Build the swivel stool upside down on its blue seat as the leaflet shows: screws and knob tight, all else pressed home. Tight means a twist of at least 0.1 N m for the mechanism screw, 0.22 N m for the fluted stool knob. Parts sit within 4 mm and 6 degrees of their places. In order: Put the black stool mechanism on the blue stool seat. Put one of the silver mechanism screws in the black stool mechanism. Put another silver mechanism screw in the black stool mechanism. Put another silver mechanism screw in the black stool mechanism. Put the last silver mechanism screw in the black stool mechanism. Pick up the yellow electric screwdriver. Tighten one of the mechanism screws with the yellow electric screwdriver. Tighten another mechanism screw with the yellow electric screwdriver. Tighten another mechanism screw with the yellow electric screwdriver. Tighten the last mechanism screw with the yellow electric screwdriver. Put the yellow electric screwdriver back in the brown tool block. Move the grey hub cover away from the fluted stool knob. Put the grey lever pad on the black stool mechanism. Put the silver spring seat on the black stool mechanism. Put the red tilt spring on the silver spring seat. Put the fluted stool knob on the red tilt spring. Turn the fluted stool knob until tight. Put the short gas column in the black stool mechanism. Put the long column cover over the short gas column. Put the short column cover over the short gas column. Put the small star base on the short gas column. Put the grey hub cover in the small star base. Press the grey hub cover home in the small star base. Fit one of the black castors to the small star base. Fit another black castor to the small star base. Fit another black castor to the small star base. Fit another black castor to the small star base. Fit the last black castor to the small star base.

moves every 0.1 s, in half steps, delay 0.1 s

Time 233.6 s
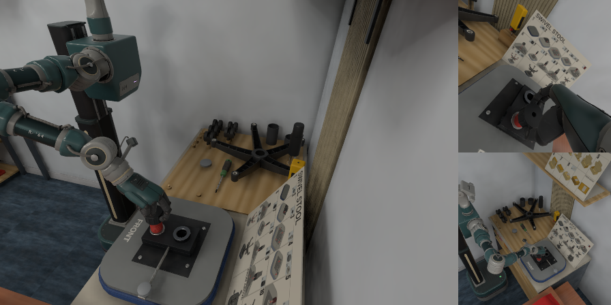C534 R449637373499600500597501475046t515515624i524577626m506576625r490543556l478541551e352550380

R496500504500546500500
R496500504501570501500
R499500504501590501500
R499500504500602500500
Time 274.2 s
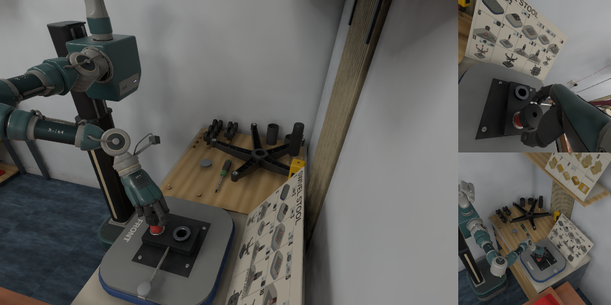C534 R449637374498600500574501432068t515505624i523588626m507589626r490540561l478540557e355559378

R500498500501434499500
R500498500501444499500
R500498500501448499500r500501501l501499501
R499498501499448499500r500501501
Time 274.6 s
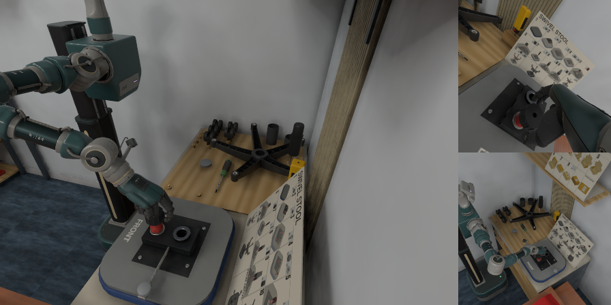C534 R449638374498600500597502478066t515506624i524587626m506588626r490539564l478540559e352553379

R499498501499448499500r500501501
R500498503500446500500
R500498503500446500500r500500501
R502498504500436500500
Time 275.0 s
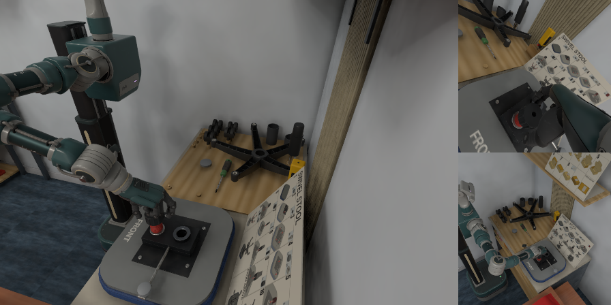C534 R449637373499600499599502516066t515506624i524587626m506588626r490540566l479539560e353554379

R499498504500418500500
R500498503501404499500
R500498503501396499500
R500500506500392500500
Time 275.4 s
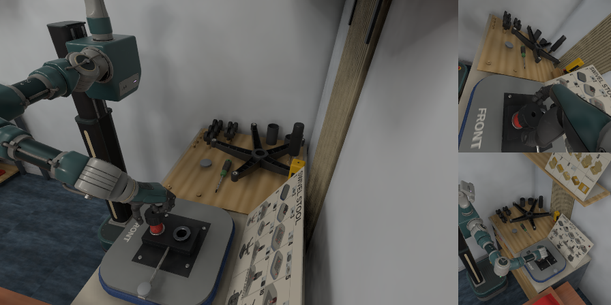C534 R449637373499600499575501566066t515506624i524587626m506588626r490540566l479539560e359564376

R499500504499392501500
R497500503497392503500e595558502
R499498501497392503500
R499498501499398501500
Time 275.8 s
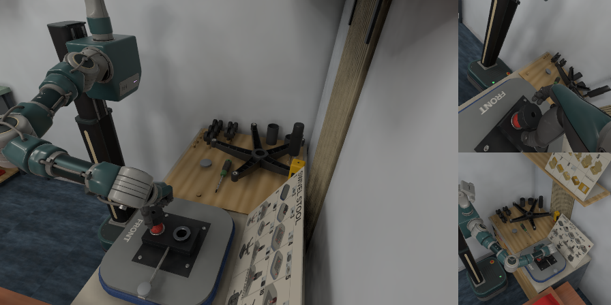C534 R450637373501600500506500600066t515506624i524587626m506588626r490540566l479539560e377578375

R497500503499410501500
R497500503497430503500e547506507
R499498501496462502500
R497498500
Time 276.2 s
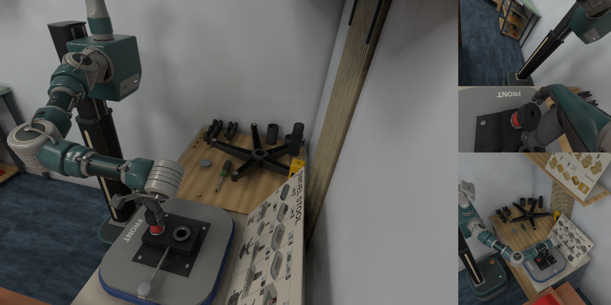C534 R450637374500600501444499583066t515506624i524587626m506588626r490540566l479539560e390582377

R497500500499500501500
hold
hold
R499498504t500505500i500496500m500495500
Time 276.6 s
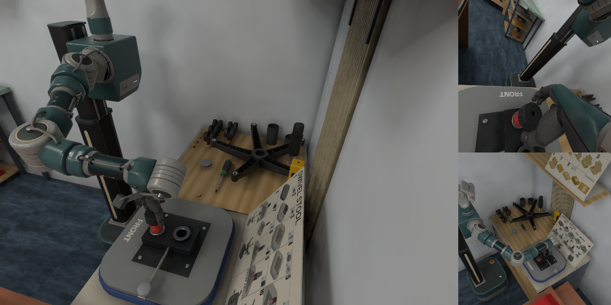C534 R450637373499600500440499580066t515506624i524587626m506588626r490540566l479539560e391582377

hold
Rt500505500i500496500m500495500
Rt500504500i500496500m500495500
Rt500504500i500495500m500495500
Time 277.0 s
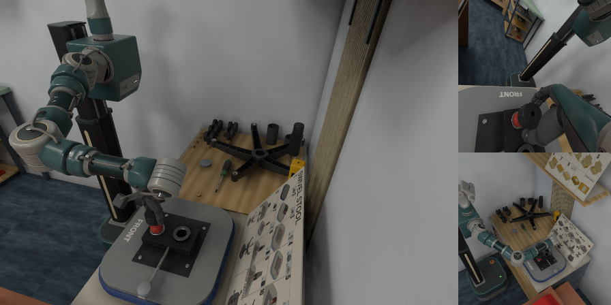C534 R450637373499600500440500580058t515511624i524584626m506583626r490540566l479539560e391582377

Rt500504500i500495500m500494500
Rt500504500i500495500m500494500
Rt500499500i500499500m500499500
Rt501512498i500494499m500494498r500500499l500500499
Rt502529494i499487498m500487496r500500497l500500497
Rt503542487i498480495m499480493l501500497
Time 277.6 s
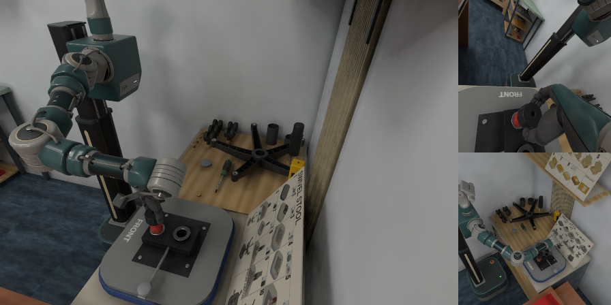C534 R450637373499600500440500580050t515513624i524579626m506578626r490540566l479539560e391582377

Rt503540488i498480496r500500497
R497498503500508500500t504541487i498478495m499478493r500500497l501501497
R497498503500528500500
R497498503499554499500t504541486r500500497l500500498
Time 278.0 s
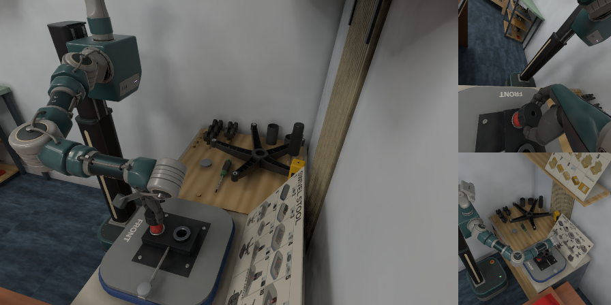C534 R450637373499600500440500580045t515516624i524577625m505576625r490540563l479539557e391582377

R499500501499582499500m500479493r500501497l500500498
R499500501500602500500
R497498503501608499500r500501498l500501498
R497500503501610499500
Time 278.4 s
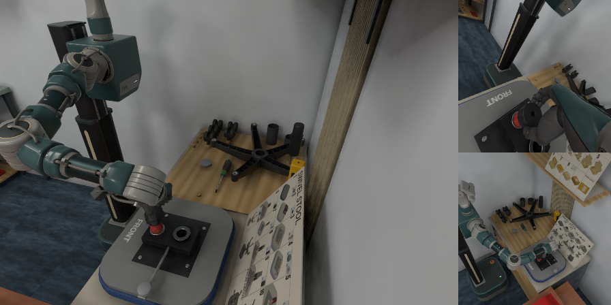C534 R450637373499600499483501598045t515516624i524577625m506576625r490540559l479540554e380579375

R497500503501610499500
R497498503500610500500t506542486i497479495r500501499l500501499
R497500503500608500500
R496500504500600497500
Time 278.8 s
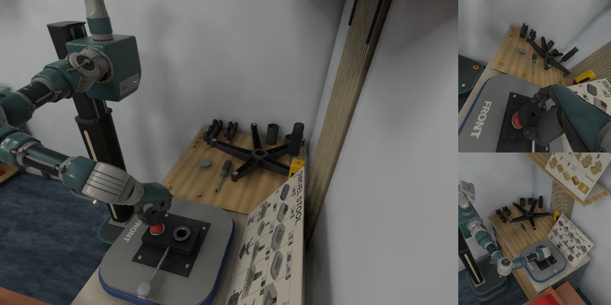C534 R449637373498600499567501574045t514516624i524577625m506576625r490541557l478541552e362566376

R496500504500582497500r499501499l500501499
R497500506500564500500
R497500506500556500500
R499500507499554499500e489476506
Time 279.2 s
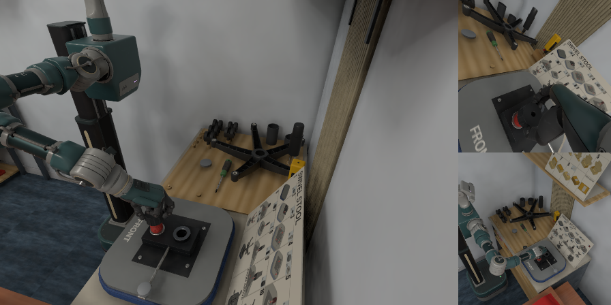C534 R449637373499600500598501522045t515516624i524577625m505575625r490542556l478542551e354555378

R499500507500552500500
R499500507500552500500e496500502
R499500507500550500500
R499500507500554500500e491526498
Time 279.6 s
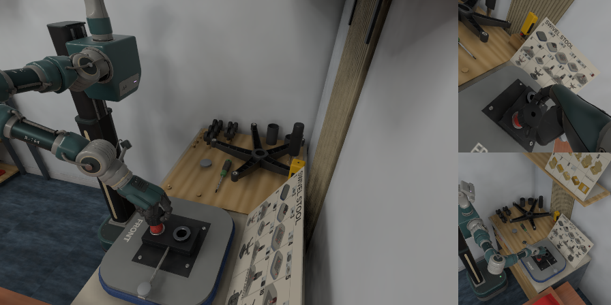C534 R449637373498600500599502483045t514516624i524577625m505575625r490542556l478542551e352551379

R499500507500568500500e500544494
R500500508499580499500
R502500507497592500500
R502500507499602501500
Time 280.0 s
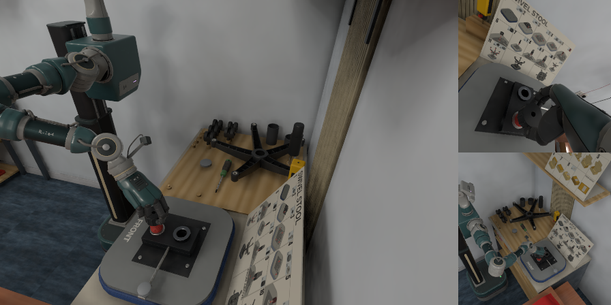C534 R449637373499600501579501439045t514516624i523577625m505576625r490542556l478542551e352558378

R502500507500606500500
R503500505500608500500
R503500505499602501500
R503500505499588501500
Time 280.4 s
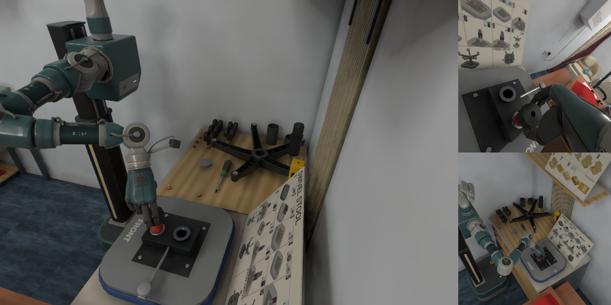C534 R449637373500600501515501401045t514516624i523577625m505575625r490542556l478542551e367571375

R503500505499560501500
Re526512501
R504498504500506500500
hold
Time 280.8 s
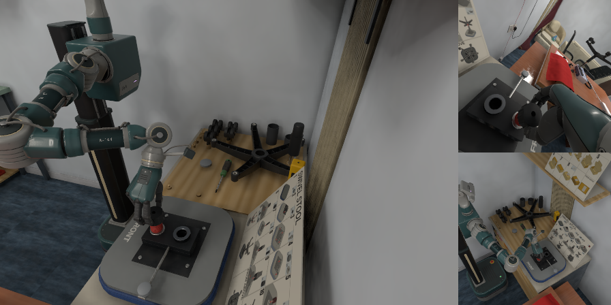C534 R449637373499600500471500404045t514516624i523577625m505576625r490542556l478542551e378578375

R500498503
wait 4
R499498501
hold
hold
R500498503
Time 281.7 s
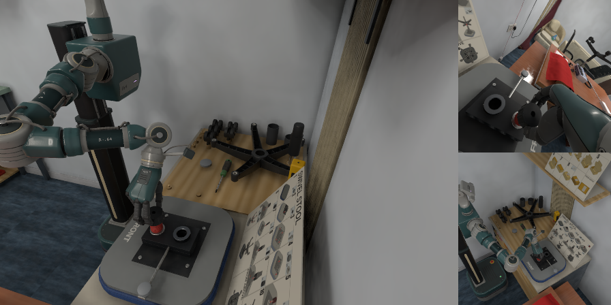C534 R449637373500600500471500404045t515516624i524577625m505575625r490542556l478542551e377578375

R499498501
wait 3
R503498503500498500500t504532491i498483496m501485495r500501500
R504500504500494500500t501511499i499494500m500495499r500501500
R504500504500490500500t500499500i500501500m500501500r500499500
R503500503500486500500t500499500i500501500r500499500
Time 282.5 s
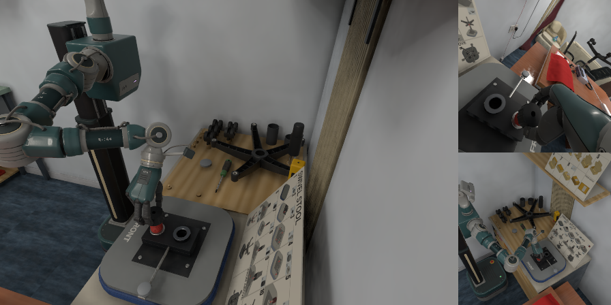C534 R449637373499600500474500404047t515515625i523578626m505576625r490543556l478542551e377578375

R502500504500474500500t500499500i500501500m500501500
R500498503500458500500t500498500i500502500m500502500
R497498503500430500500t501494500i500505500m500505500r500500501l500499501
R497498503499406499500t501491500i500511500m501511500r500498503
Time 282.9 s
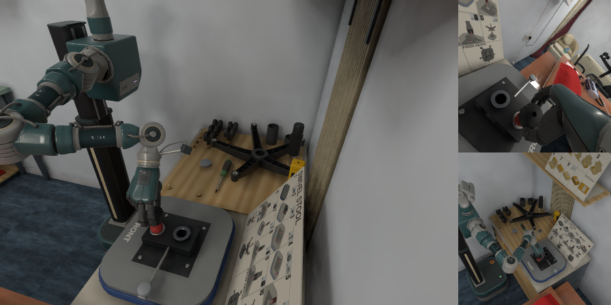C534 R449637373499600501492500400051t514513625i523580626m505579626r490542556l478542551e373575375

R497498503499396499500i500509500m501511499r500499506l501498505
R497498500500394500500t500497500i500503500m501504500l501499503
R499498501500398500500r500500503l501499505
R499498501501406499500t500501500r500500502l500499504
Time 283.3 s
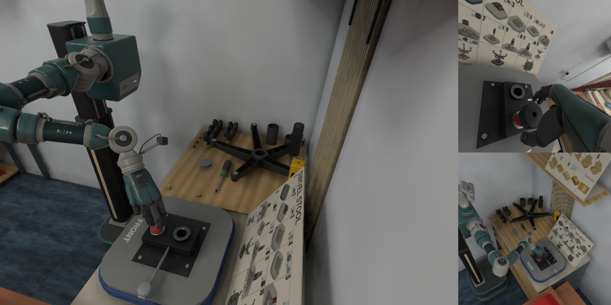C534 R449638373498600500567501426069t515505625i523589626m506589625r490541562l478540555e357562377

R499498501501418499500m500499500r500500502l500499504
R499496499500434497500r500500502l500500502
R500498500501444499500r500500502
R499498501501446499500r500500502
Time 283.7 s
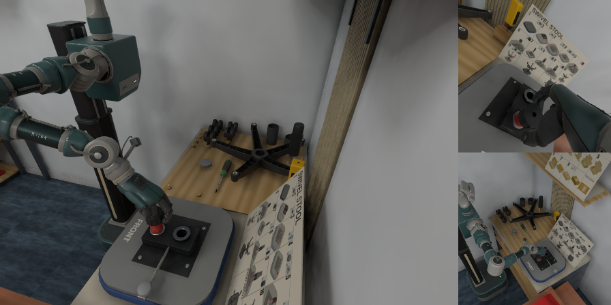C534 R449638373498600499596501473067t515506625i523588626m506588626r490540564l478539559e351554379

R499498501501446499500
R499498501499446499500
R500500503500446500500
R502500504500444500500
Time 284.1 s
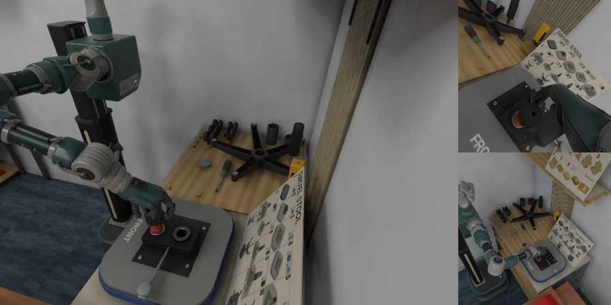C534 R449638373499600499599501512067t515506625i523588626m506588626r490540566l478539559e352554379

R502498504500430500500
R500498506500414500500
R502498504501402499500
R500498503500396500500
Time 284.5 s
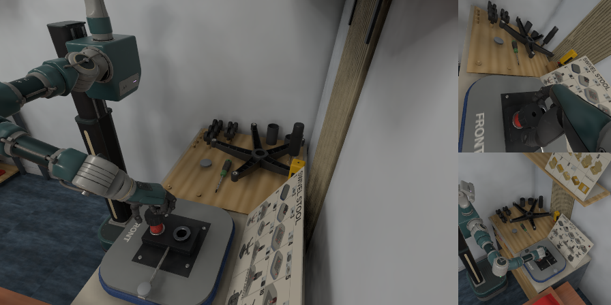C534 R449638373499600499584501555067t515506625i523588626m506588626r490540566l478539559e357562377

R500498503500392500500
R497500503499392501500
R497500503499392501500e596546500
R497500503499392501500
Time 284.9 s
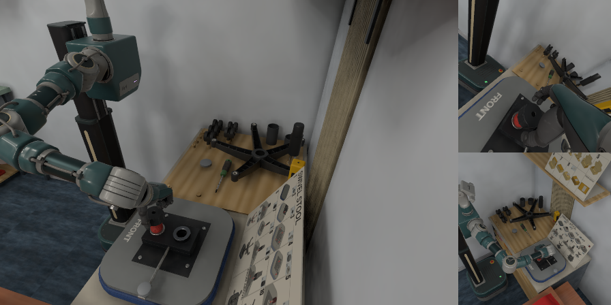C534 R449638373500600500512500599067t515506625i523588626m506588626r490540566l478539559e373575375

R499498501499398501500
R497498503497412503500
R497498503496438502500
R499500501496470502500
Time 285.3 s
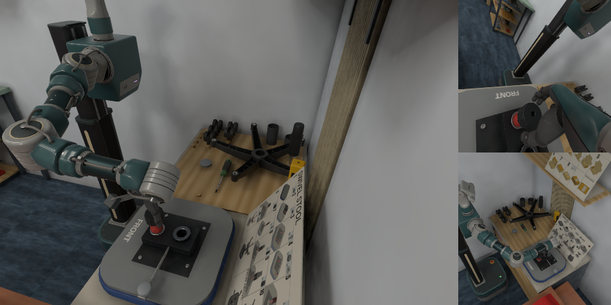C534 R450637373500600501446499584067t515506625i523588626m506588626r490540566l478539559e389580376

R497500500
R497498500499500501500
hold
Rt500504500i500496500m500495500
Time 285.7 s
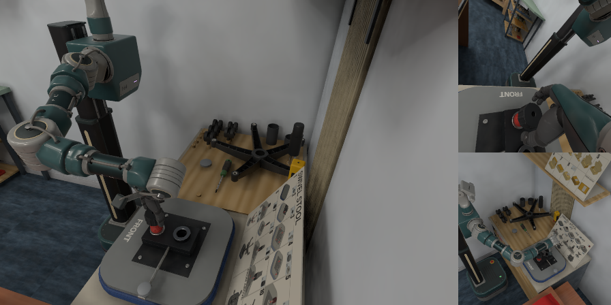C534 R449637373500600500440500580067t515506625i523588626m506588626r490540566l478539559e391581377

hold
Rt500504500i500496500m500495500
Rt500504500i500496500m500495500
Rt500504500i500496500m500495500
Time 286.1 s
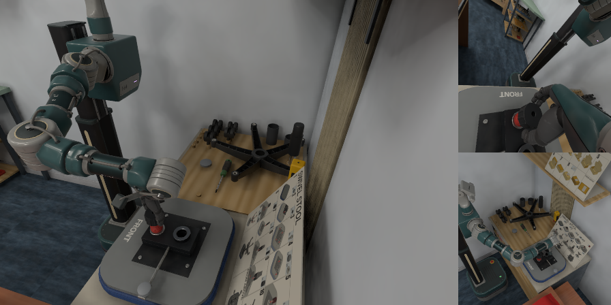C534 R449637373499600500440500580058t515510625i523584626m506582626r490540566l478539559e391581377

Rt500504500i500495500m500495500
Rt500504500i500495500m500494500
Rt500504500i500495500m500500499
Rt499500500i500499500m500499499
Rt500515498i500493499m500492498r500500499l501500499
Rt502530493i499485497m500483496r500500497l501500497
Rt504540487i498479495m500478493
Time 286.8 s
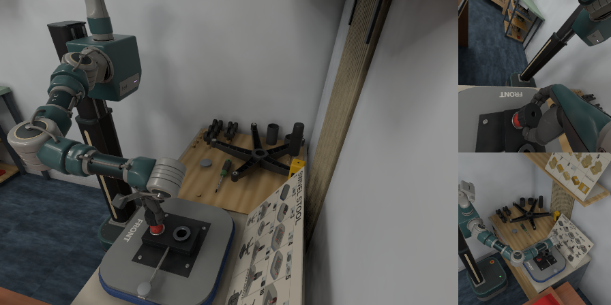C534 R449637373499600500440500580048t515515625i524579626m506578625r490540566l478539559e391581377

R499500504500512500500r500500497
R497500503500532500500t504540486i498478495m499477492r500500497l501500498
R497500503500560500500l501501498
R497500503500588500500m499477493r500500497l500501498
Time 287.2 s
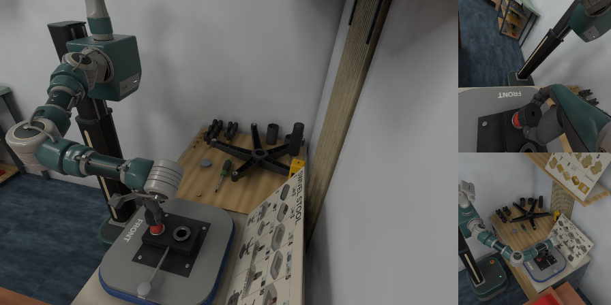C534 R449637373499600500449500586045t516517624i524577625m507577625r490540562l479539556e389580376

R499500501499604499500
R499500501499608499500t504541486m500478493r500501497l500500498
R499500501501608499500
R499500501501610499500r500501498l500501498
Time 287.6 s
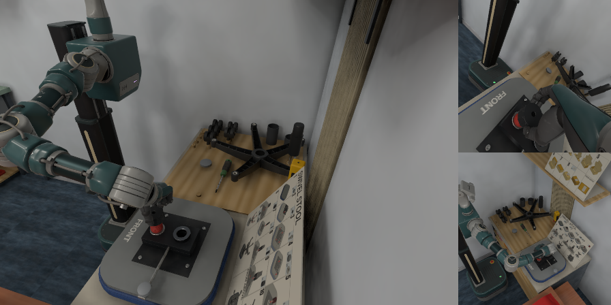C534 R449638373499600499516501599045t515516624i525576625m506576625r490541559l479540554e375576375

R497500503499610499500
R496500502499610499500
R496500502500598500500r500501499l500501499e444444514
R497500503500578500500
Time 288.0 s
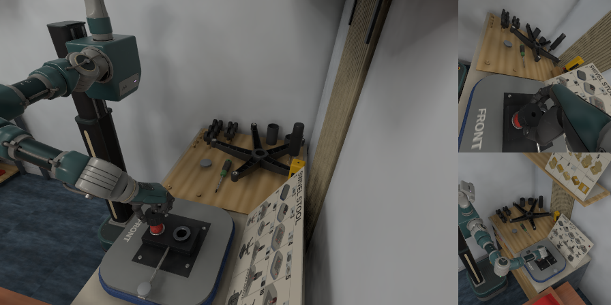C534 R449638373499600499582502557045t515516624i525576625m506576625r490541557l478541552e358562377

R497500503499564499500
R497500503499558499500
R497500503500556500500
R497500506500554500500
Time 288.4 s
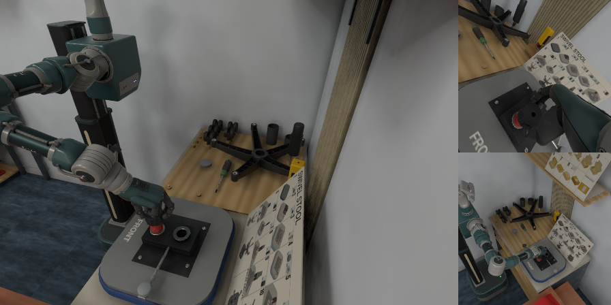C534 R449638373499600500600501509045t515516624i525576625m506576625r490542556l478542551e352555379

R497500506500552500500e496502502
R497500506500554500500
R497502506500562500500e497532497
R499502504500576500500
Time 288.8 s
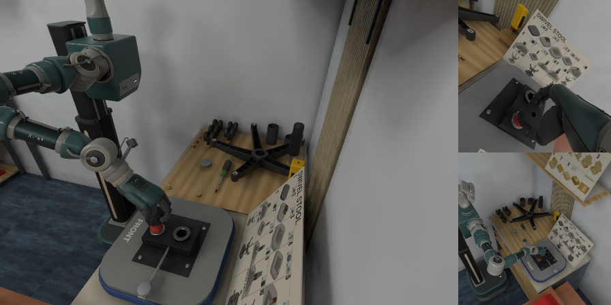C534 R449638373499600500595501470045t515517624i525576625m506577625r490542556l478542551e351554379

R499500504500588500500t506541486i496479495r499501499
R499500504500598500500
R499500504500606500500
R502500504500608503500e587560481
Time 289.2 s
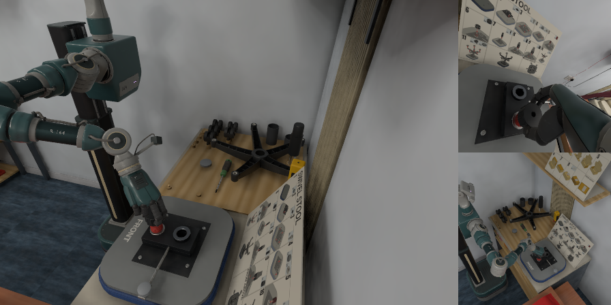C534 R449637373500600500561500420045t516516624i524577625m506577625r490543556l478542551e356562377

R502500504500606503500
R502500504500596503500
R500500506500576503500
R500500506500544503500
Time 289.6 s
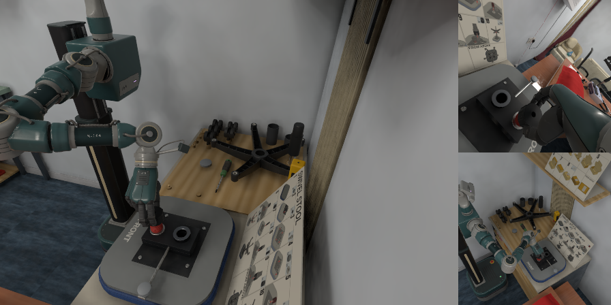C534 R449637373500600500498500400045t516516624i523576625m506576625r490543556l478542551e373574375

hold
hold
Rt504540487i498480495m500480493
R500500503500496500500t501520496i499490498m500490497
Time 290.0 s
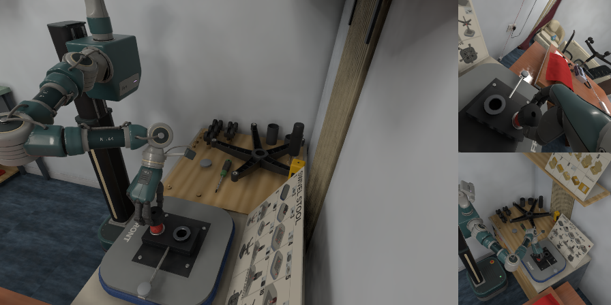C534 R449637373499600500471500404045t516516624i523577625m506576625r490543556l478542551e378576375

R500500503500492500500t500499500i499500500m500499500
R500500503500488500500i500501500m500501500
R500500503500486500500t500499500i500501500m500501500
R499500504500474500500t500499500i500502500m500502500
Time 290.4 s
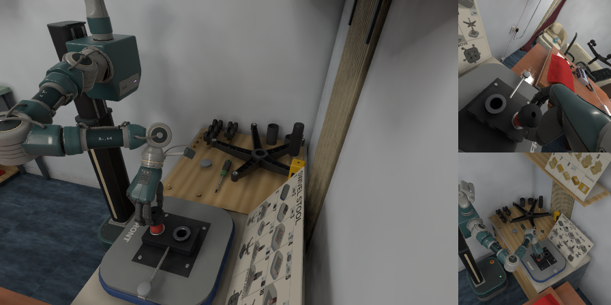C534 R449637373499600500474499403048t516514624i523578625m506577625r490543556l478542551e377576375

R499498504500458500500t500497500i500503500m500503500
R497498503500430500500t499492500i500508500m500509500r500499502l500500502
R497498503500404500500t499491500i500509500m500511500r500498506l501498505
R496498502500390500500t499495500i500506500m500506500r500499505l501496505
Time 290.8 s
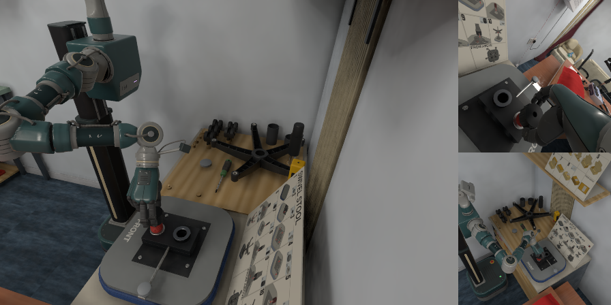C534 R450638373499600500499500400053t516512624i523581625m506581626r490543556l478542551e370572375

R496498502500390500500i500501500m500501500r500499503l501498505
R499498501501400499500r501498503l500500503
R499498501501410499500t500501500r500498503l500500503
R500498500501420499500r500499503
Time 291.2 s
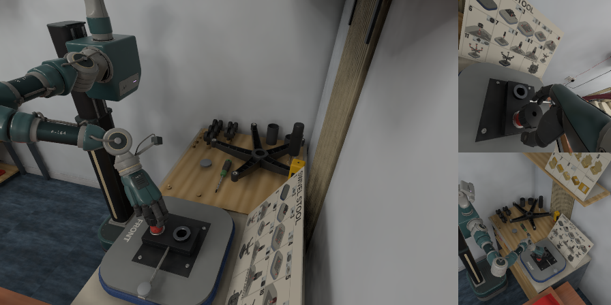C534 R449638374498600500575501434067t515505624i523587625m506588626r490540562l478539557e354560378

R500496500500432497500
R500498500500440497500r500501501
R500498500500444500500r500501501
R500498500500444500500r500501501
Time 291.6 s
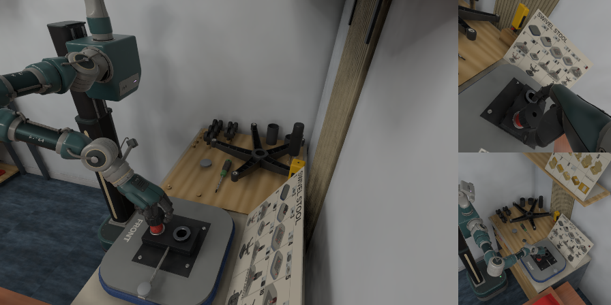C534 R449638373499600500598501480066t515506624i523587625m506588626r490539565l478539559e350555379

R500498503500442500500
R500498503501440499500
R499498504501440499500
R499498504500428500500
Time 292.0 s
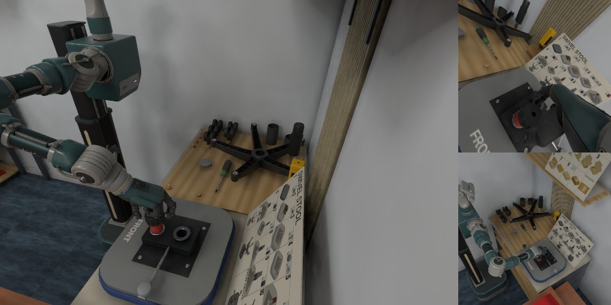C534 R449638373498600499599502517066t515506624i523587625m506588626r490540566l478539559e352558379

R499500504500410500500
R502500504500396500500
R503498503500390500500
R500498503500388500500e594554490
